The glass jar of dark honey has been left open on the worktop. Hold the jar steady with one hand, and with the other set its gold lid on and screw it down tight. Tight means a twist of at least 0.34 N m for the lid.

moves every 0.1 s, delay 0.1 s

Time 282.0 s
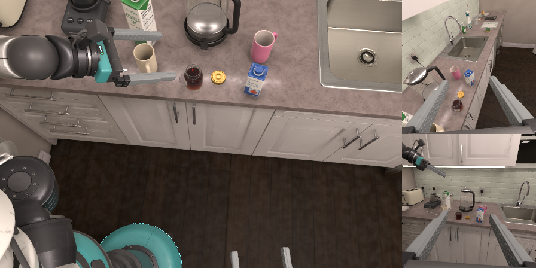C570 R527655251492508599599508507080e495690151 L485640341579551534535509407080e372627323

hold
R500502500 L500502500
R500508500e500508500 L500508500e500508500
R500515500e501516500 L500515500e500516500
R500521500e500521500 L500521500e500521500
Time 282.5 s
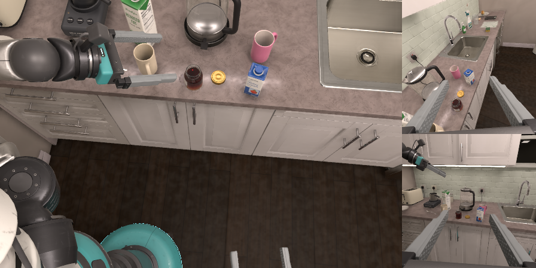C570 R527659251492508599599508507080e495694151 L485644341579551534535509407080e372630322

R500525500e497523500 L500525500e499522499
R500525500e497523500 L500525500e499521499
R500521500e500521500 L500521500e500520500
R500520500e500520500 L500521500e500521500
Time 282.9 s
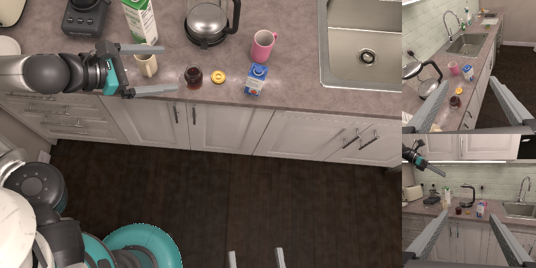C570 R527669251492507599599508507080e494704151 L485655341579551534535509407080e371640322

R500520500e500519500 L500520500e500520500
R500520500e500519500 L500519500e500519500
R500519500e501519500 L500518500e500519500
R500519500e501520500 L500519500e500520500
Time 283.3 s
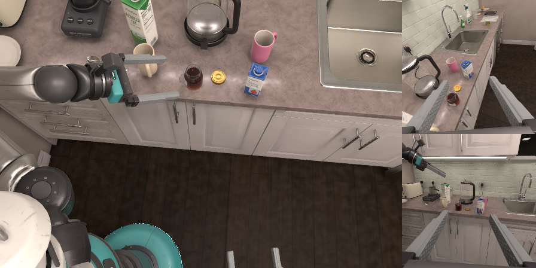C570 R527679251492507599599508507080e494713151 L485664341579551534535509407080e371648322

R500518500e502519500 L500518500e501520501
R500513500e504516500 L500513500e502519502
L500506500
hold
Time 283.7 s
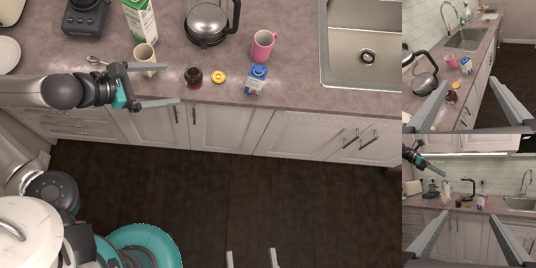C570 R527684251492508599599508507080e495719151 L485669341579551534535509407080e372656323

hold
hold
hold
R500504505 L500503503500499500486
R499507512499501500500 L500508507
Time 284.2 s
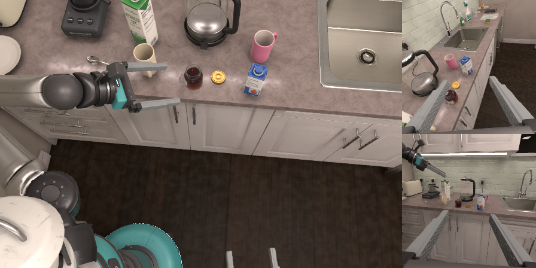C570 R527684252492508599599508508080e495719152 L485669342579551534535509407078e372655323

R498511523497501499500 L500514512499497500500
R497516532496501499500 L500519518498496500500
R498520540496502499500 L501526523497495501500
R497523544496503498500 L501529525497494501500
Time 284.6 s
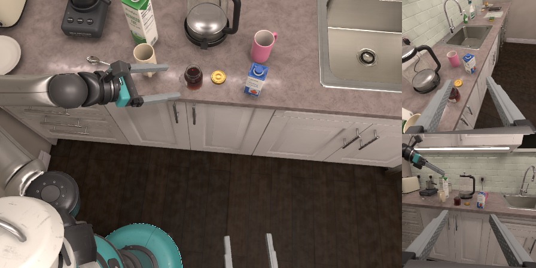C570 R526689263494512599600507506080e500720158 L485676348577552537539507408066e372656323

R496524546495503498500 L501529525498494501500
R496524547495502499500 L501529526498494501500
R497524547495502499500e506512541 L502530526498494501500
R498524546495503498500e503512543 L503530525498494500500
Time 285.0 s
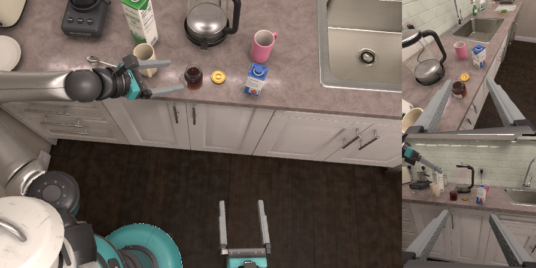C570 R524700283497518598600505502080e504725174 L485689359573554542547504412066e375657326

R497523546495503498500e501509542 L504530524498494500500
R497523546495502499500 L505529523497494501500
R498523547495502499500 L507526520498495501500
R498522546495503498500 L508523516499496500500
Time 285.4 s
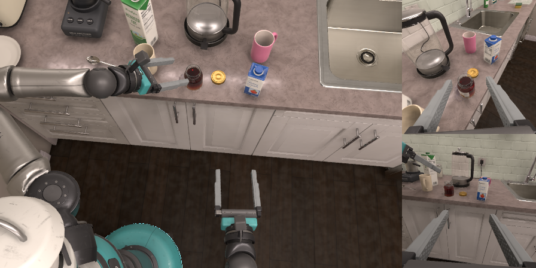C570 R523711307501526596600502498080e504728193 L488703371568556546556501417066e381661332

R499519541495503498500 L506516511499497500500
R500516535496502499500 L504509506499498500500
R501511524 L502504502
R500507515499501499500 L501501500
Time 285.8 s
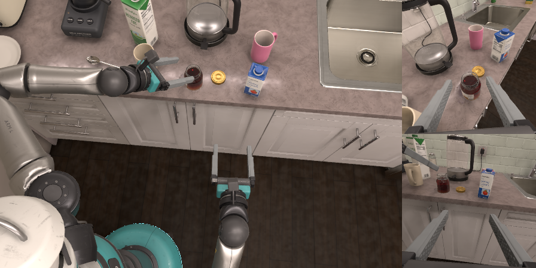C570 R523718322505531595600500495080e503727206 L490709374567557548558500419066e384663335

hold
R500500501
hold
hold
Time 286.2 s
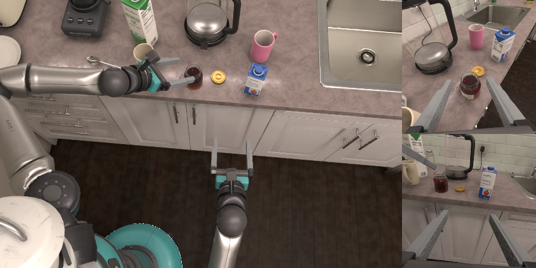C570 R523719324506532595600500494080e502727208 L490708374567557548558500419066e384663335

L502502501
L504505503
L508509506
L511513507
L512515508
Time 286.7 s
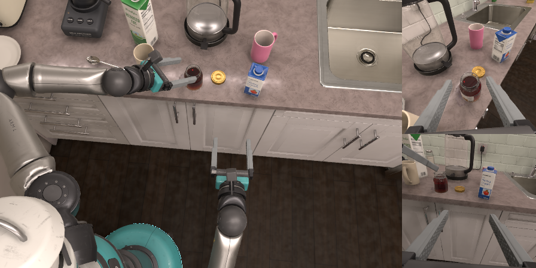C570 R523719324506532595600500494080e502727208 L492711376567557548558500419066e388665338

L511515508
L509512506
L506509504
L503505502
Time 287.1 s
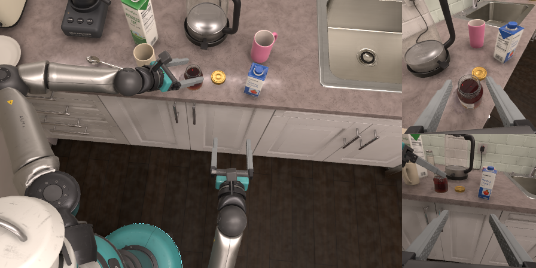C570 R523719324506532595600500494080e502727208 L497717379567557548558500419066e392667340

L502502501
hold
hold
L500500500500500500460
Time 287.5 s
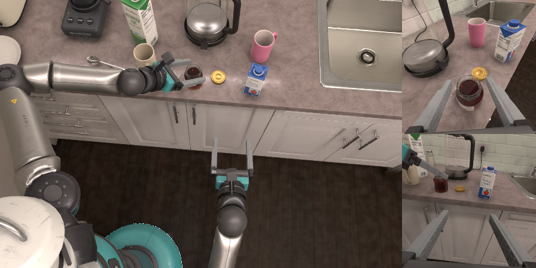C570 R523719324506532595600500494080e502727208 L498718379567557548558500419066e393667341

L500500500500500500460
L500500500500500500460
L500500500500500500460
L500500500500500500490
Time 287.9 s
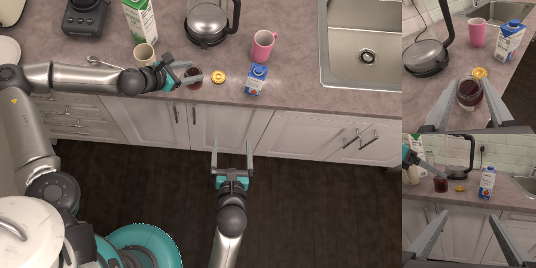C570 R523719324506532595600500494080e502727208 L498718379567557548558500419046e393667341

L500500500500500500490
L500500500500500500490
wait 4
L500497500
L500493500
R500500500 L501486498500501500500
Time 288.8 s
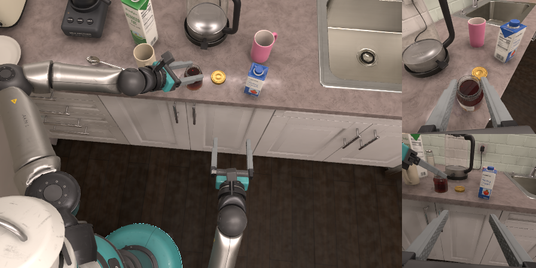C570 R523719324506532595600500494080e502727208 L497717379567557548558500419045e393667341

L504481494500503500500
L511483484501507500500
L518488475501510499500
L522494469500512499500
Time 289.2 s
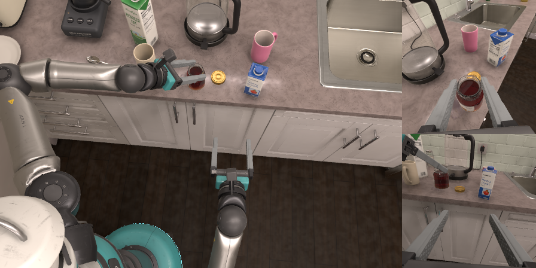C570 R523719324506532595600500494080e502727208 L503711371572557540548500412045e393667341

L523498467500513500500
L524500466500513500500
L523500467500513499500
L523501466500513500500
